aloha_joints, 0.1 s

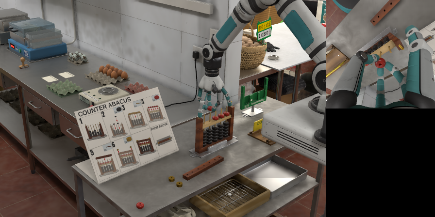R joints 0 43 97 0 40 -2, 621 -1 210, 0 0 -100, 100 3 0, 22, tips 0 -19 146, 89 -29 145, 11 15 146, -12 16 146, -89 -29 145. Torso joints 866. Base. Camera -635 1212 987, 73 -55 -41, -61 -79 0
[0.005, 0.748, 1.691, 0.005, 0.703, -0.035, 0.14, 0.000, -0.019, 0.146, 0.089, -0.029, 0.145, 0.011, 0.015, 0.146, -0.012, 0.016, 0.146, -0.089, -0.029, 0.145, 0.866, 0.000, 0.000, 0.000]

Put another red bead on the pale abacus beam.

[0.004, 0.784, 1.685, 0.005, 0.671, -0.035, 0.04, 0.000, -0.014, 0.144, 0.089, -0.029, 0.145, 0.009, 0.012, 0.144, -0.009, 0.012, 0.144, -0.089, -0.029, 0.145, 0.866, 0.000, 0.000, 0.000]
